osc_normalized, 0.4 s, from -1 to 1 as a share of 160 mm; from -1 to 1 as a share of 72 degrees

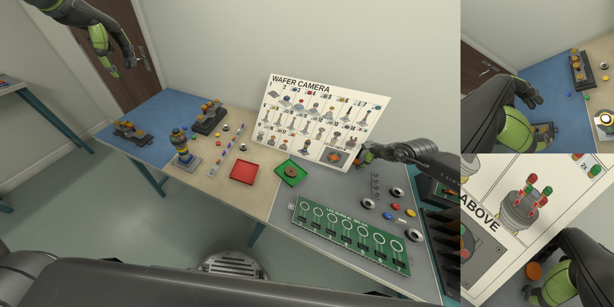R 546 -497 15, 2 0 -100, 98 -18 2, 44, tips 15 17 124, 23 76 125, 6 77 125, -10 40 66, -21 39 60. L 482 319 383, 0 0 -100, -100 1 0, 44, tips 16 -17 124, 23 -76 125, 6 -76 125, -10 -40 66, -21 -39 60. Base. Head 6 50. Camera 98 7 545, 63 6 -77, 10 -99 0

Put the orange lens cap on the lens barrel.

[0.003, -0.001, 0.007, 0.000, 0.000, 0.000, 0.26, -0.001, 0.033, -0.002, 0.000, -0.032, 0.000, 0.000, -0.032, 0.000, 0.000, 0.000, 0.000, 0.000, 0.000, 0.000, -0.001, 0.003, 0.000, 0.000, 0.000, 0.000, 0.09, 0.000, 0.000, 0.000, 0.000, 0.000, 0.000, 0.000, 0.000, 0.000, 0.000, 0.000, 0.000, 0.000, 0.000, 0.000, 0.000, 0.000, 0.000, 0.000, 0.000]
